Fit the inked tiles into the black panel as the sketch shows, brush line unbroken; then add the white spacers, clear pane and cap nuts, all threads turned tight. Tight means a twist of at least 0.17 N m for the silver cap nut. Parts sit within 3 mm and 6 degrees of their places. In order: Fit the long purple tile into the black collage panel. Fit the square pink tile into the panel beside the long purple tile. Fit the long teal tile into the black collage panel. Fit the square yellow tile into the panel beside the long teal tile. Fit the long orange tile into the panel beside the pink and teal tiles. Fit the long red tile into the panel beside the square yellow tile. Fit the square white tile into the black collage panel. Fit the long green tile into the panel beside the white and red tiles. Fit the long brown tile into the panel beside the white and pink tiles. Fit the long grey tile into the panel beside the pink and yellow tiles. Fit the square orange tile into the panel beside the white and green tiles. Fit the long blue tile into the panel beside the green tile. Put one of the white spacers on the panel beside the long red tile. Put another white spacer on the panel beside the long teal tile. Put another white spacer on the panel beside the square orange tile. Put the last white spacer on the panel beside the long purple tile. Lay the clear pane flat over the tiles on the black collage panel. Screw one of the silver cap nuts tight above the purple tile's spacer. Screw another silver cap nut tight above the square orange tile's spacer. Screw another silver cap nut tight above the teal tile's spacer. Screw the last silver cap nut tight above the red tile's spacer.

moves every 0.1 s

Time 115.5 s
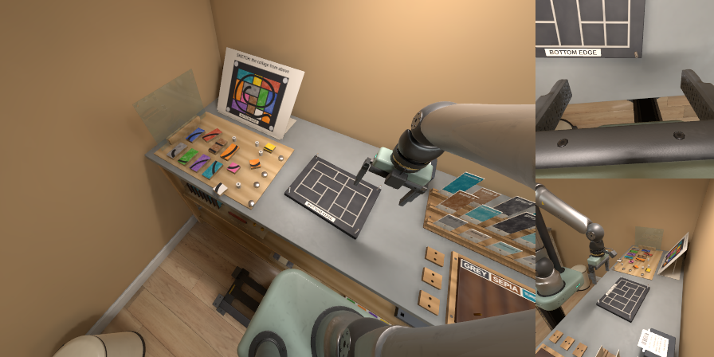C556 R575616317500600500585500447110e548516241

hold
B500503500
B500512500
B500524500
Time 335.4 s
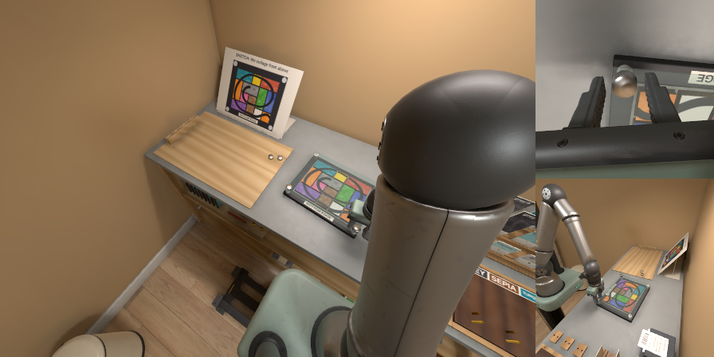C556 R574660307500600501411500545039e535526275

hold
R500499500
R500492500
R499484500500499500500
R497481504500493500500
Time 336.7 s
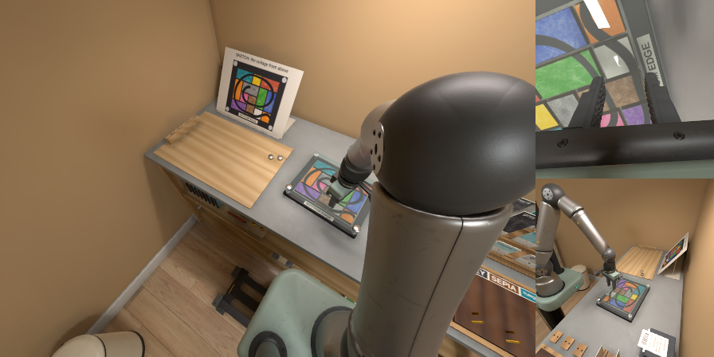C556 R557651330500600500428500431039e533526274

R476500534500449501500
R476500535501449500500
R476500534501449500500
R475500534500449500500
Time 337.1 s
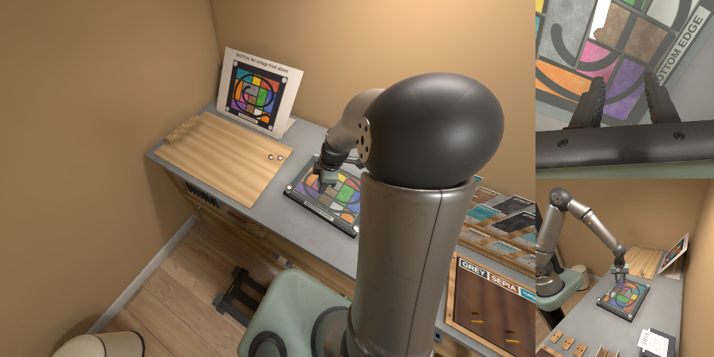C556 R547651346500600500498500400039e533530282

R475500534500449500500
R476500534500449501500
R476500535500449501500
R476500535500449500500
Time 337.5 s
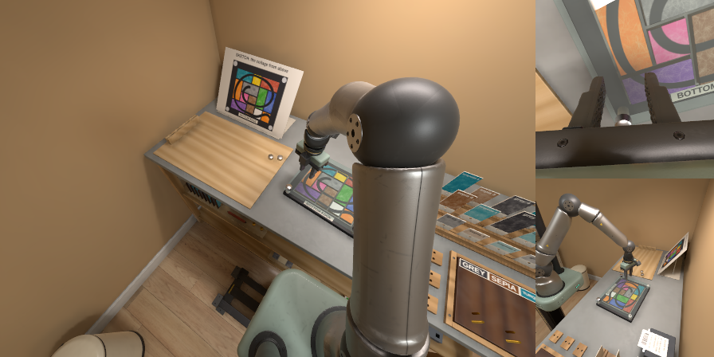C556 R536651361500600499570500428039e535536291

R475500534500448500500
R475500534501449501500
R476500535501449501500
R476500535500449500500
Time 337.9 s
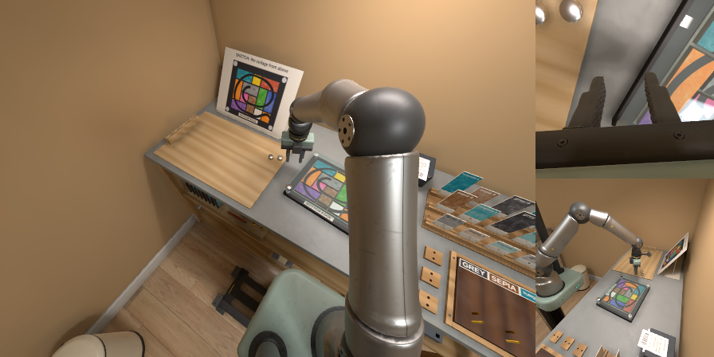C556 R525651377500600500600500500039e537545301

R476502534500450500500
R478506530501453500500
R482510525501459500500
R488515517500473500500
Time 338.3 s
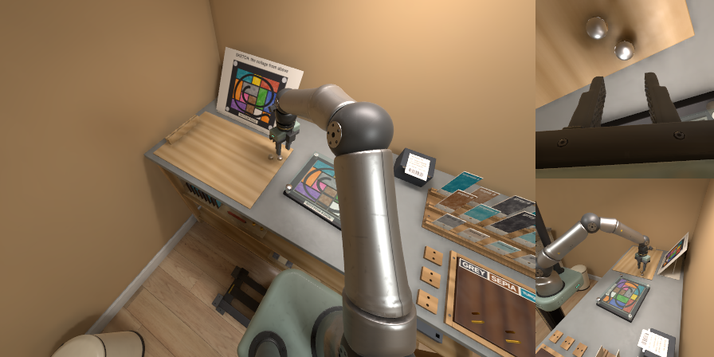C556 R515653390500600500576500566039e537557311

R494517509500486500500
R497511503501494500500
hold
R500500500
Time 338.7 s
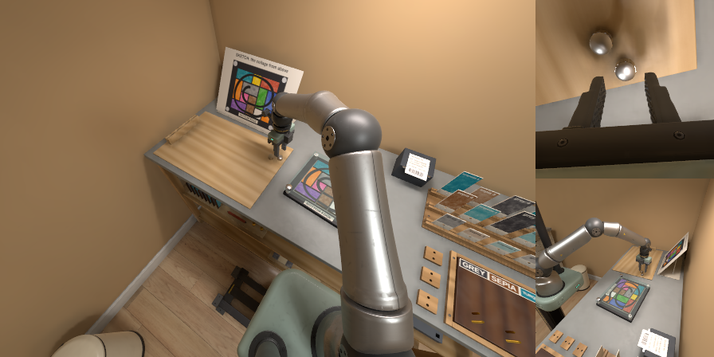C556 R513658392501600500566500575039e537562314

hold
R501502500
R501510500
R501518500
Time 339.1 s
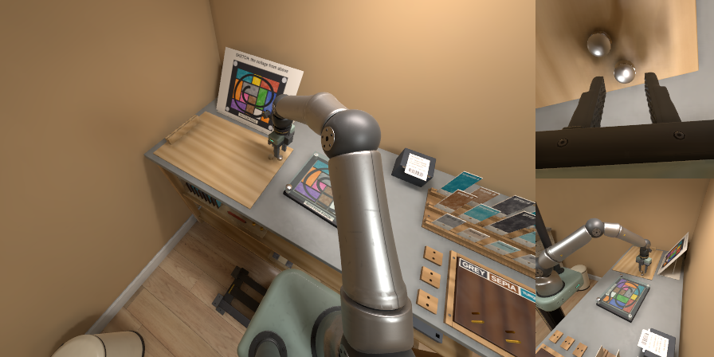C556 R514661393500600500566500575039e537563314

R501520500
R500518500e496508504
R500513499e496506504
R500507500e499503501
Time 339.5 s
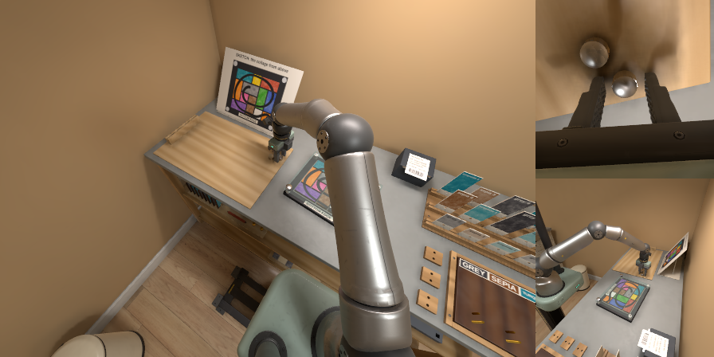C556 R514668392500600500566500575039e536566316

Re500501501
hold
R500500500500500500461
hold
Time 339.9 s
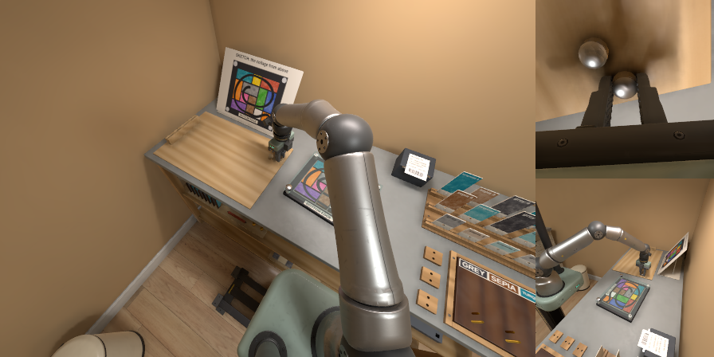C556 R514669393500600500566500575023e536566316

hold
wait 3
R500492500
R500482500500499500500
R503471500500494500500
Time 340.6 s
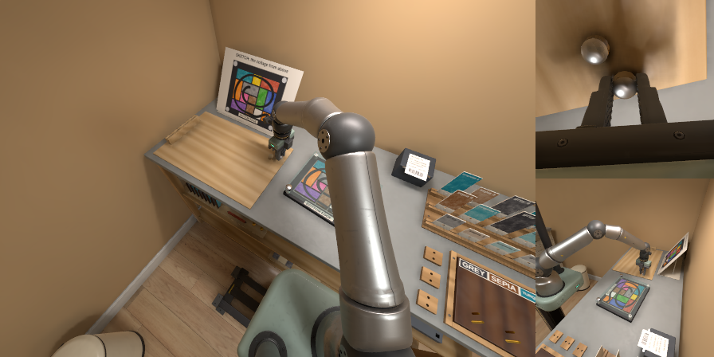C556 R514665392500600500566499575023e536564315

R508466500500486500500
R516473499499473500500
R522485499499461500500
R527494500500455500500
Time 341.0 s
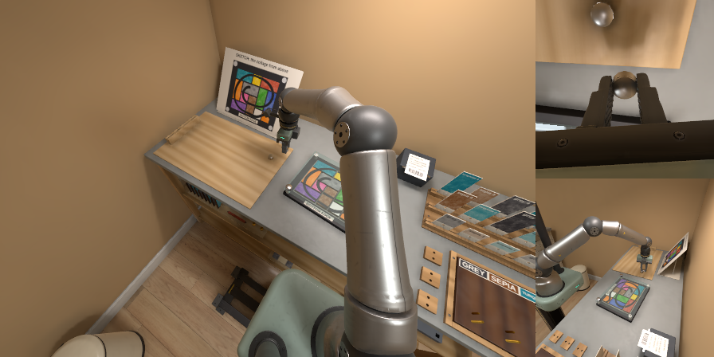C556 R520654392500600500532500595023e543559312

R529498500500452500500
R529500500500451500500
R529501500500451500500
R529500500500450500500
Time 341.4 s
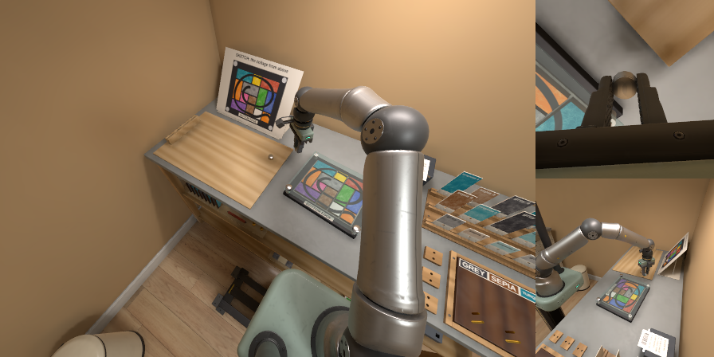C556 R533653392500600500459500591023e556559312

R529500500500450500500
R529500500500451500500
R529500499500452500500
R526501499500455500500
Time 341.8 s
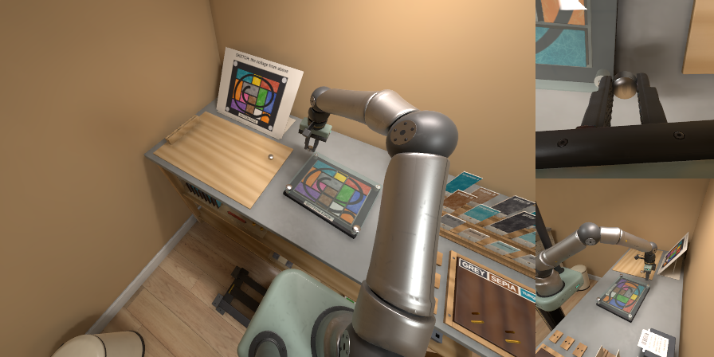C556 R546653392500600500408500538023e568561311

R521501500500461500500
R513504500500474500500
R507508500500487500500
R503507500500495500500
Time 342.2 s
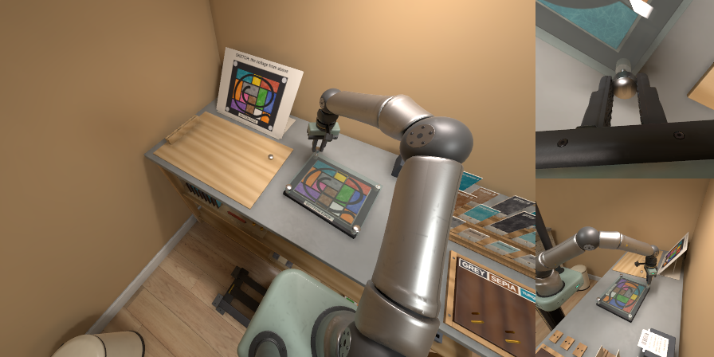C556 R553655392500600500400500497023e574563310

hold
hold
hold
hold
R500504500
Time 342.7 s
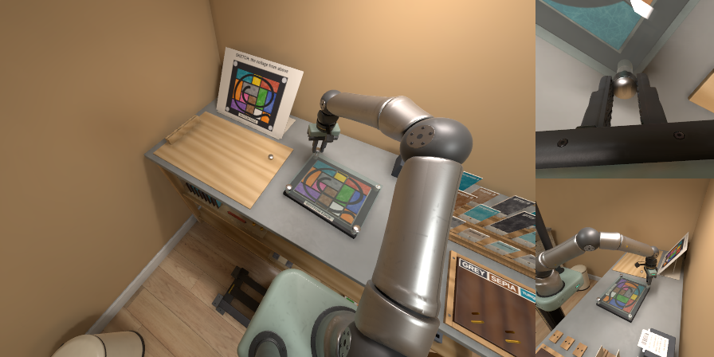C556 R553656392500600501400500496023e574564310

R500508500
R500509500
R500507500
R500505500
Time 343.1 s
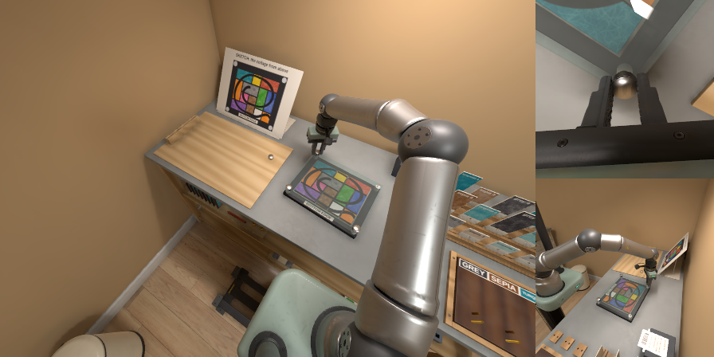C556 R553659392500600500400500496023e574565311

hold
hold
R500501500500525501500
R500501500500550501500
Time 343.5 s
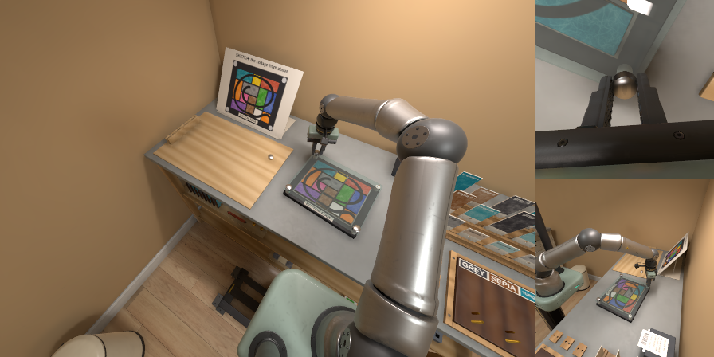C556 R553659392499600500403499523023e573565311

R500501500500558500500
R500501500500558500500
R500501500500558500500
R500501500500559500500
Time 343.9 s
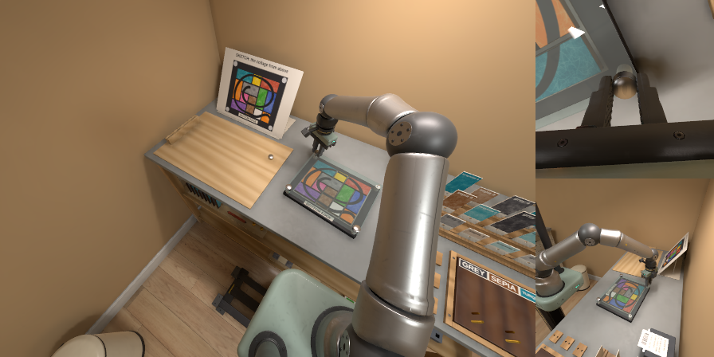C556 R553659392500600501457499590023e567561311

R500501500500559500500
R500501500500558500500
R500501500500558500500
R500500500500559500500
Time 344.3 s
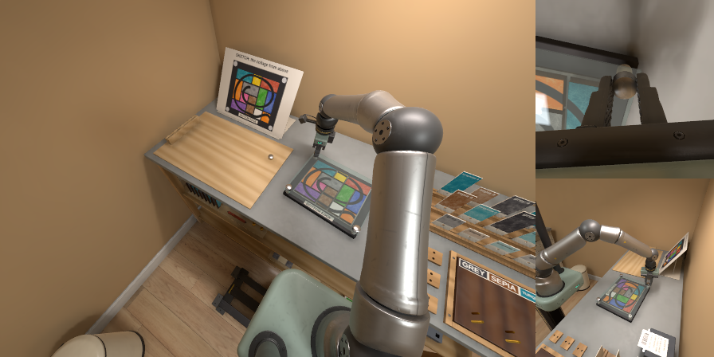C556 R553659392500600500544499590023e559559311

R500500500500559500500
R500500500500558500500
R500500500500558500500
R500500500500558500500
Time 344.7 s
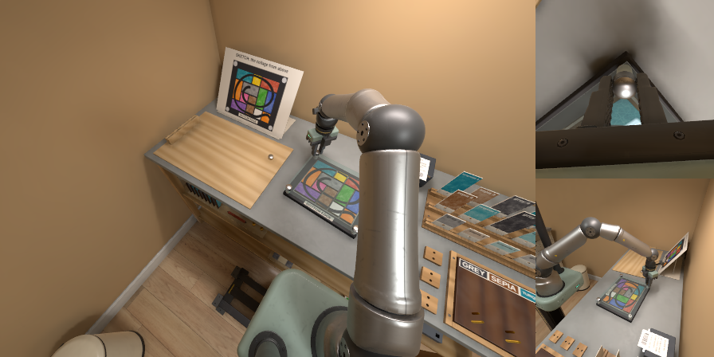C556 R553659392501600500598499522023e552558312

R500500500500558500500
R500500500500558500500
R500500500500559500500
R500500500500559500500
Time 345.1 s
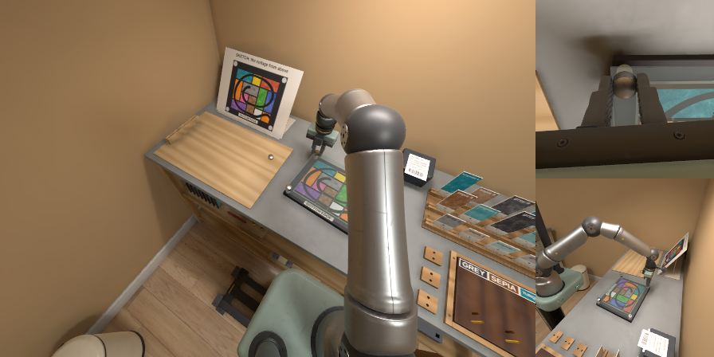C556 R553659392500600499578499437023e545559312

R500500500500558500500
R500500500500558500500
R500500500500558500500e481505501
R500500500500559500500
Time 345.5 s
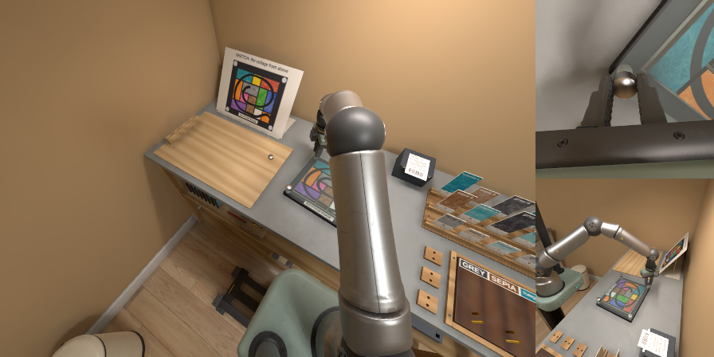C556 R553659392500600499499499400023e537560313

R500500500500559500500
R500500500500558500500
R500500500500558499500
R500500500500558500500
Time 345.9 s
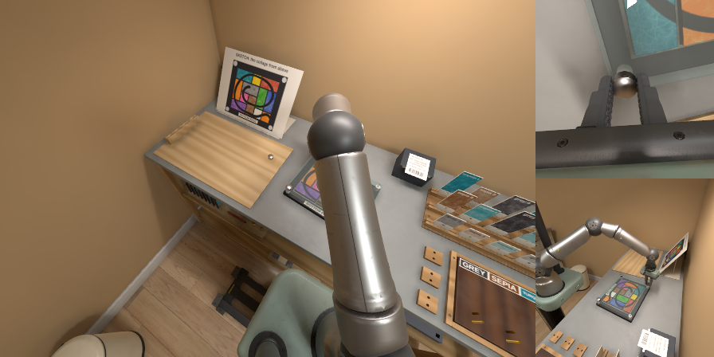C556 R553659392499600500421499438023e530562313

R500500500500559500500
R500500500500554499500
R500500500500533500500
R500500500500512500500
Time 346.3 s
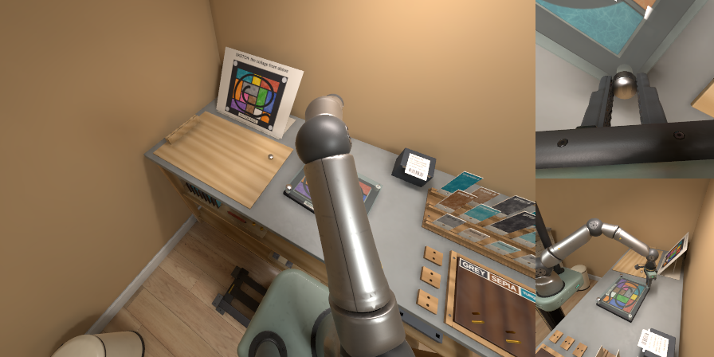C556 R553659392499600500400499497023e525565313

hold
hold
R500500500500475500510
R500500500500450500508
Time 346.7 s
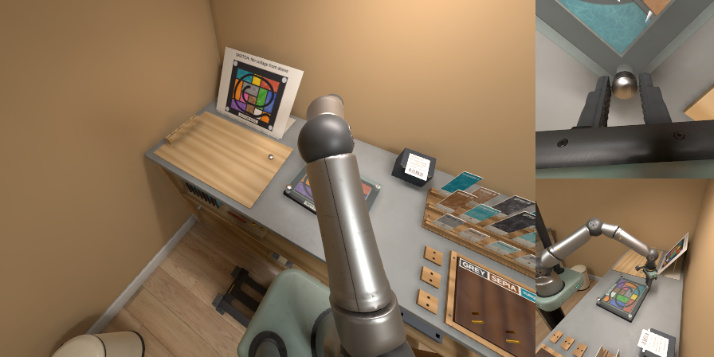C556 R553659392499600500404499472033e526564313

R500500500500442500500
R500499500500441500500
R500499500500441499500
R500499500500442500500
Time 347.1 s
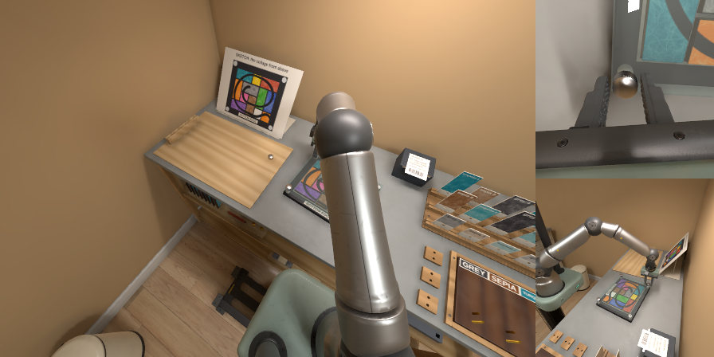C556 R553659392500600500453500412031e533561313

R500500500500442500500
R501500500500442500500e512496499
R500500500500442500500
R500500500500442500500
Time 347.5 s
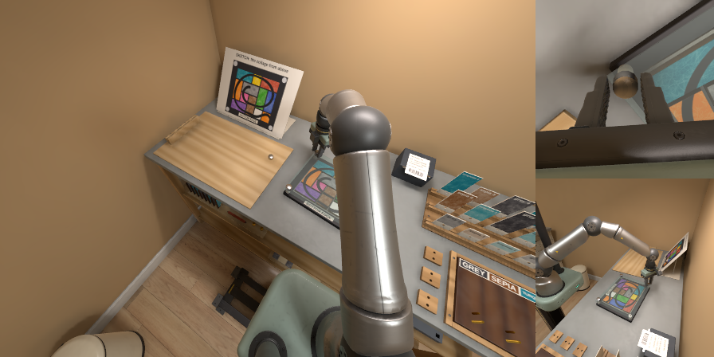C556 R553659392500600500549500413031e539559312

R501500500500442500500
R500499500500442500500
R499500500500442500500
R500500500500442500500
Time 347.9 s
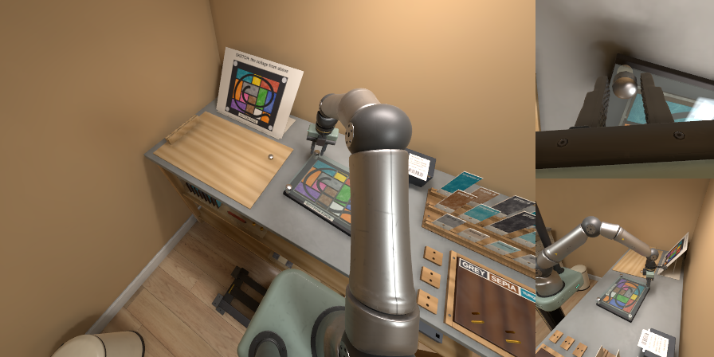C556 R553659392500600500599500484031e547558312

R500500500500441500500
R500499500500441500500
R500500500500442500500
R500500500500442500500
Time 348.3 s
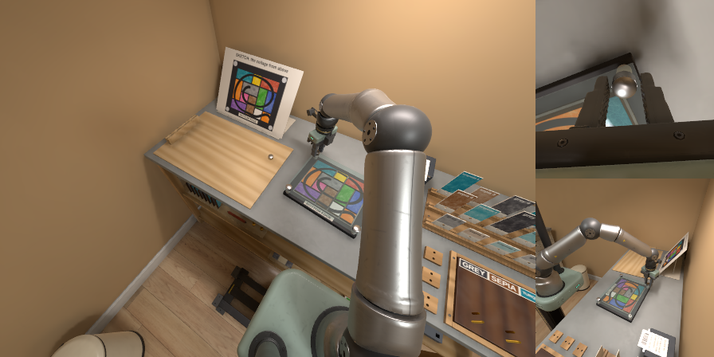C556 R553659392500600500574500567031e554558311

R500500500500442500500
R500500500500442500500
R500500500500442500500
R500500500500441500500
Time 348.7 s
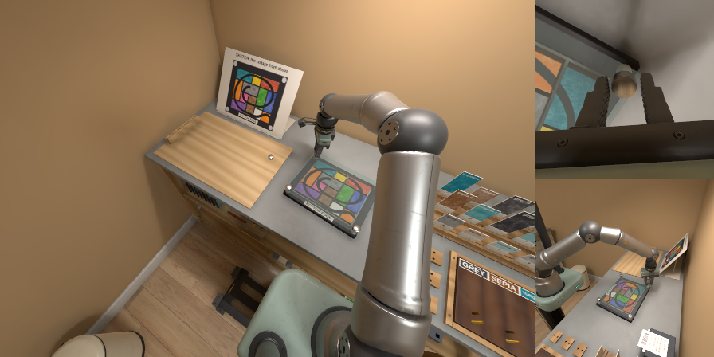C556 R553659392500600500493500600031e562560311

R500500500500441500500
R500500500500450500469
R500500500500492500500
R500500500500536500500
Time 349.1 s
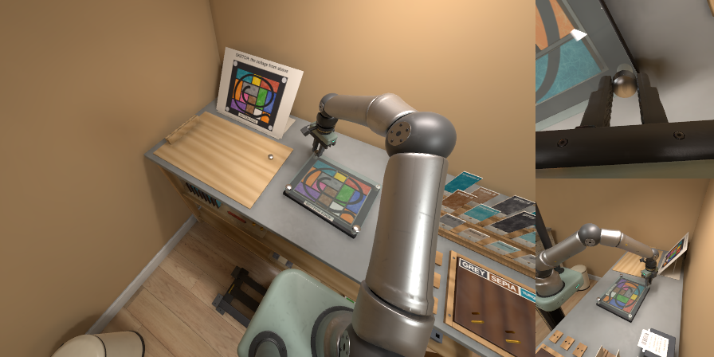C556 R553659392500600500458500591024e566562311

R500500500500555500500
R500500500500559500500
R500500500500559500500
R500500500500559500500
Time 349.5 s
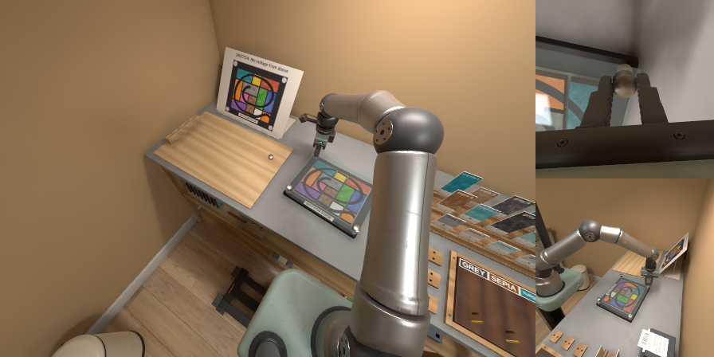C556 R553659392500600500544500590024e560559311

R500500500500558500500
R500500501500558500500
R500500501500559500500
R500500501500559500500
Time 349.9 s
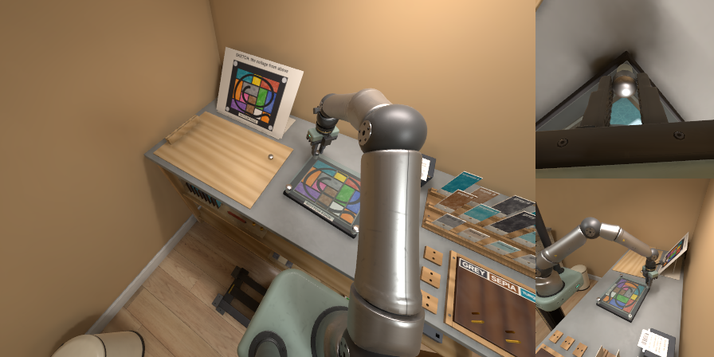C556 R553659392500600500598500521024e553558312

R500500501500558500500
R500500501500558500500
R500500501500559500500e479502501
R500500501500558500500
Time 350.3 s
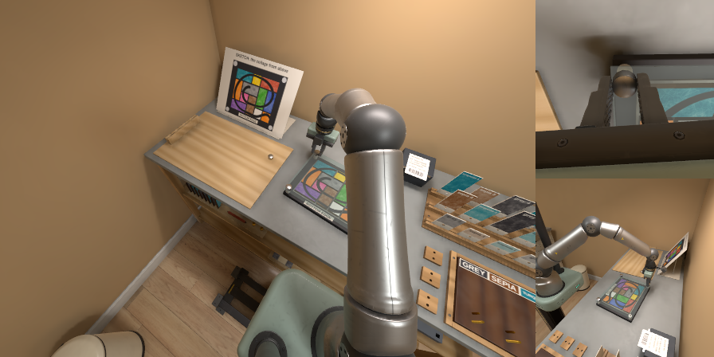C556 R553659392500600500577500436024e544558312

R500500501500558500500
R500500501500558500500
R500500500500558500500
R500500500500558500500
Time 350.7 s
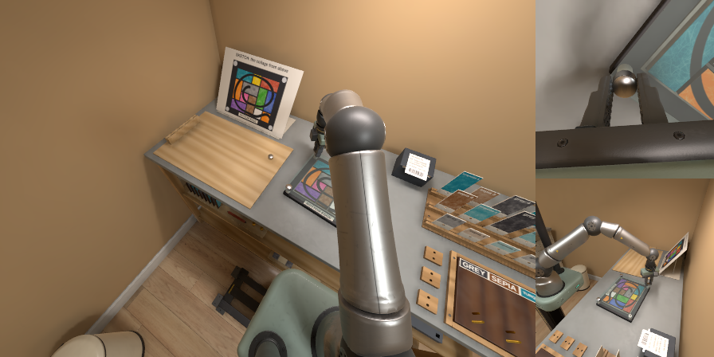C556 R553659392500600500499500400024e537560312

R500500500500558500500
R500500500500559500500
R500500500500559500500
R500500500500558500500
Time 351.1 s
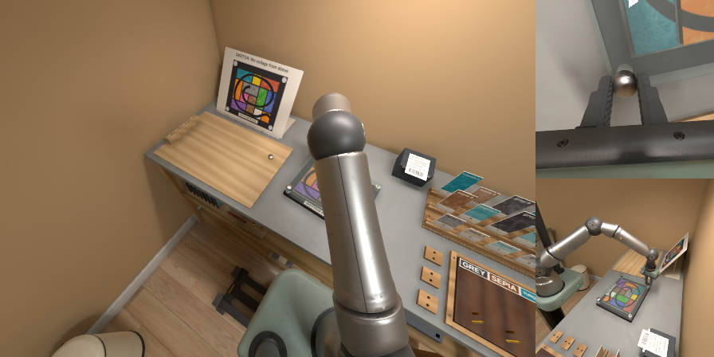C556 R553659392500600500421500439024e530562313

R500500500499558500500
R500500500499555500500
R500500500500534500500
hold
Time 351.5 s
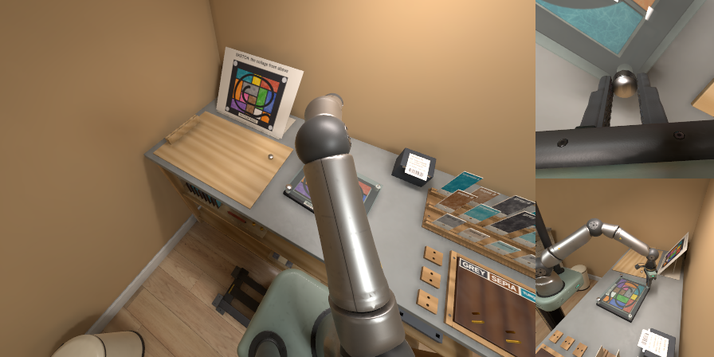C556 R553659392500600500400500498024e525565313

hold
R500500500500500500500
hold
R500500500500496500510
R500500500500475500507
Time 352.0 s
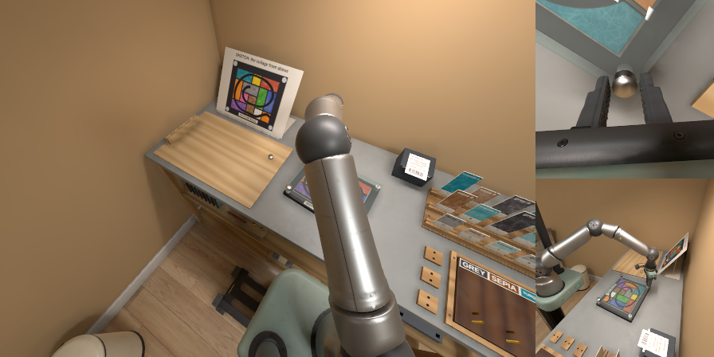C556 R553659392500600500401500490034e525565313

R500500500500453500500
R501500500500444500500
R500500500500442500500
R500500500500442500500
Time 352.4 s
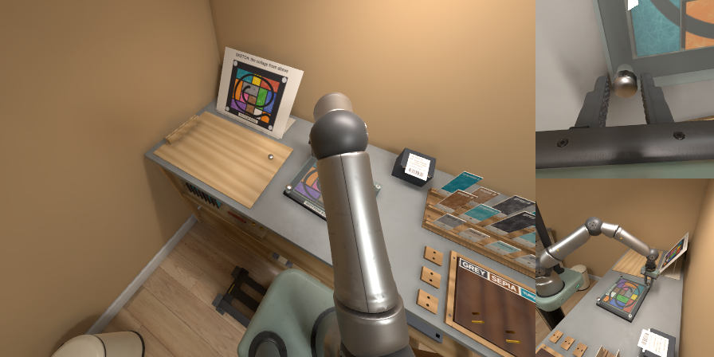C556 R553659392500600500442500418031e531562313

R500499500500441500500e513495499
R500500500500441500500
R500500500500442500500
R501500500500442500500
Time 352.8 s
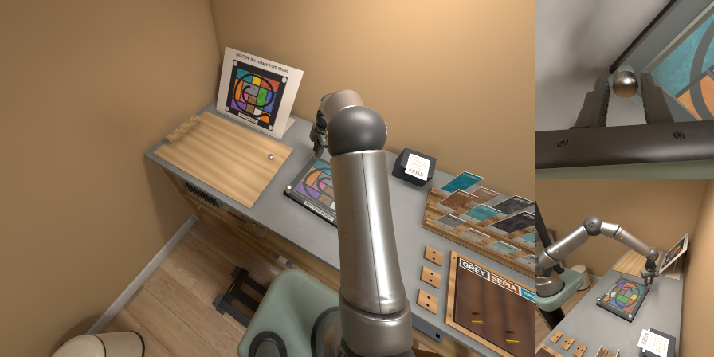C556 R553659392500600500528500404031e537560312

R500500500500442500500
R499500500499442500500
R500500500499441500500
R500500500500442501500
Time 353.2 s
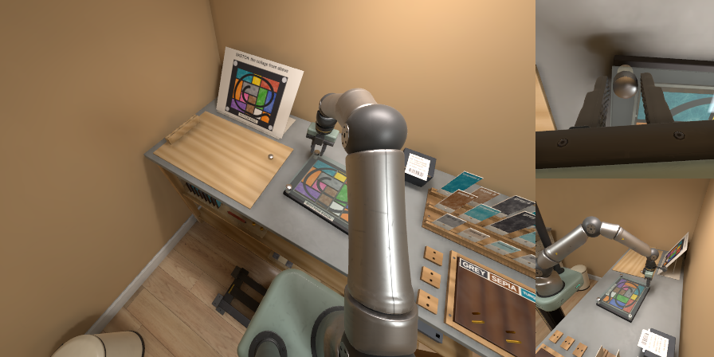C556 R553659392500600500593500463031e545558312

R500500500500442501500
R500500500500442500500
R500500500500442500500
R500500499500441500500
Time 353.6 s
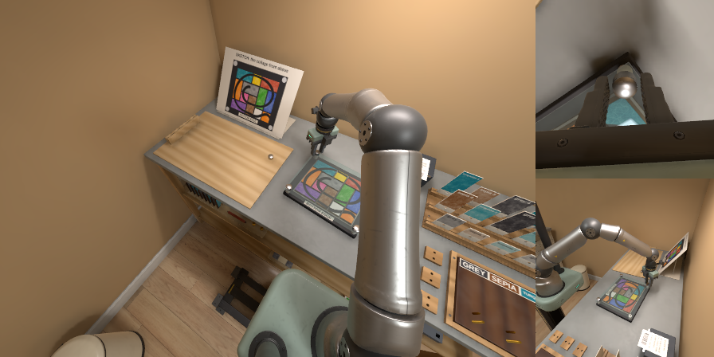C556 R553659392500600500592500539031e553558312

R500500500500441500500
R500500500500442500500
R500500500500442500500
R500500500500442500500
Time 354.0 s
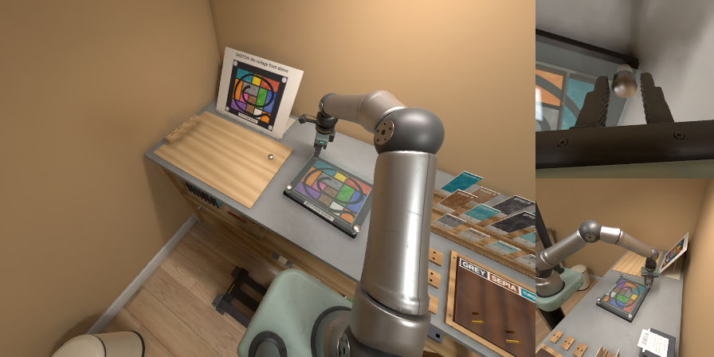C556 R553659392500600500516500599031e560560311

R500500500500442500500
R500500500500442500500
R500501500500450500469
R500501500500491500500
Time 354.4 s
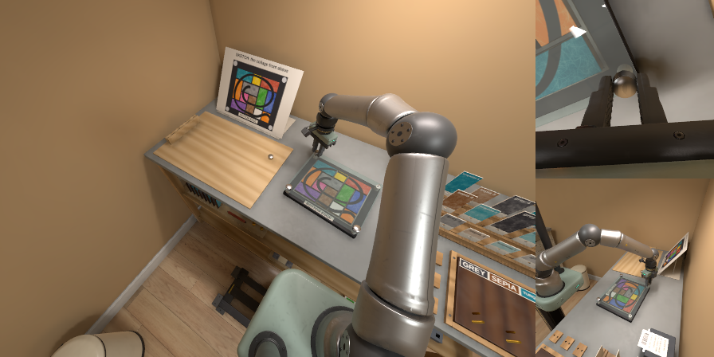C556 R553659392500600500445500583023e567562311

R500500500500536500500
R500500500500556500500
R500500500500559500500e481493500
R500500500500558500500
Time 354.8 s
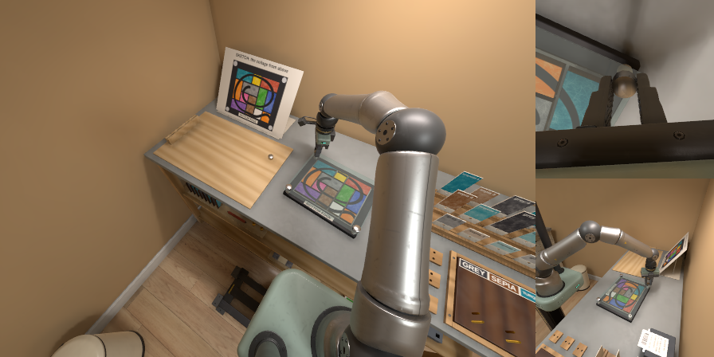C556 R553659392500600500523500597023e561560311

R500500500500558500500
R500500500500558500500
R500500500500558500500
R500500500500559499500
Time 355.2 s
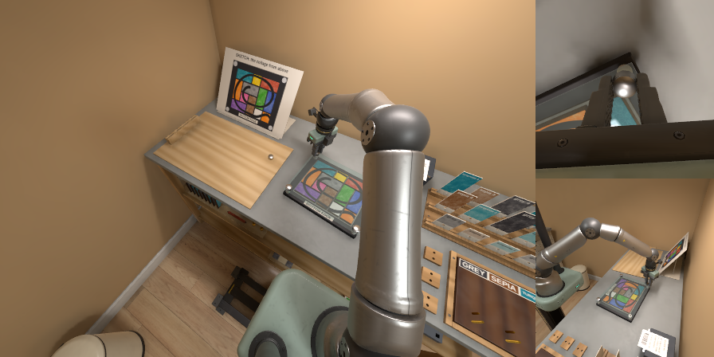C556 R553659392500600500591500542023e554558312

R500500500500559500500
R500500500500558500500
R500500500500558500500
R500500500500558500500
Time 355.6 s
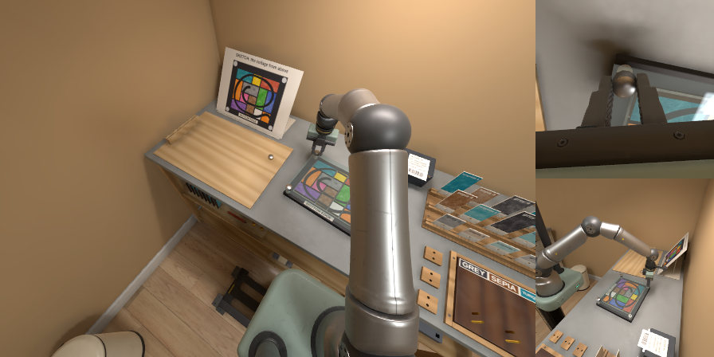C556 R553659392500600500590500456023e546558312

R500500500500558500500
R500500500500559500500
R500500500500559500500
R500500500499558500500
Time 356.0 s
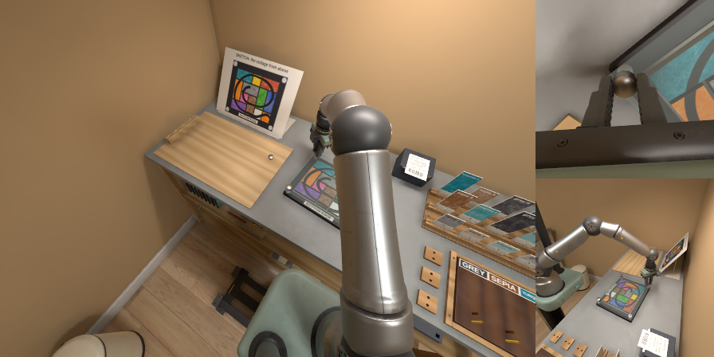C556 R553659392500600500521500402023e539559312

R500500500499558500500
R500500500500558500500
R500500500500558500500
R500500500500558500500
